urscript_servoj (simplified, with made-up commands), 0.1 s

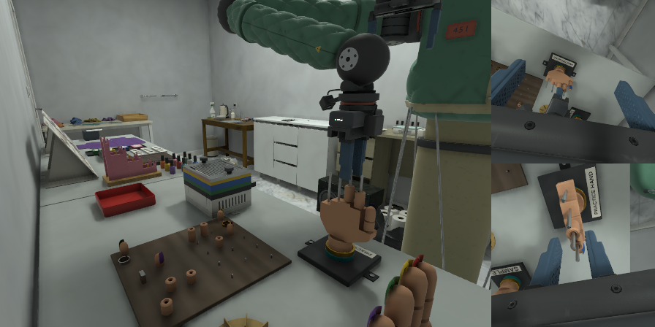R joints 95 42 -115 118 82 -69 -3, 651 -142 1010, 0 0 -100, -98 19 0, 30. L joints 144 3 -121 128 131 -45 91, 441 -134 1262, 0 0 -100, 0 100 0, 110. Torso joints 837. Base. Camera 1161 32 1167, -72 -64 -27, -66 75 -2
right: servoj([1.6603, 0.7354, -2.0143, 2.0571, 1.4346, -1.2015, -0.0456])
right: rq_move(186)
left: servoj([2.5069, 0.0520, -2.1184, 2.2333, 2.2836, -0.7813, 1.5965])
left: rq_move(0)
set_torso([0.837])
set_base([0.000, 0.000, 0.0000])

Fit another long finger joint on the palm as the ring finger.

right: servoj([1.7164, 0.7724, -2.0043, 2.0600, 1.4963, -1.2297, -0.1004])
left: servoj([2.5079, 0.0547, -2.1156, 2.2317, 2.2867, -0.7863, 1.5941])
set_torso([0.835])
set_base([0.000, 0.000, 0.0001])
